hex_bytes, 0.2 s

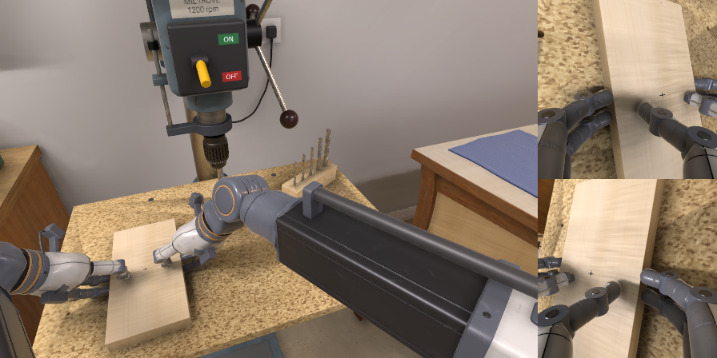R -188 470 398, -59 79 18, 75 44 49, 19, tips 0 -15 143, 12 21 146, -12 21 146. L -292 471 360, 32 79 52, 89 -43 11, 24, tips 0 19 145, 12 -22 147, -12 -22 147. Camera 1401, -1 57 82, 100 2 0

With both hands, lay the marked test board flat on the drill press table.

7FD7F0815800800800C3A8007D681080080F80280080C8107FE814809800800800D1B80080F80D80080F803800800800
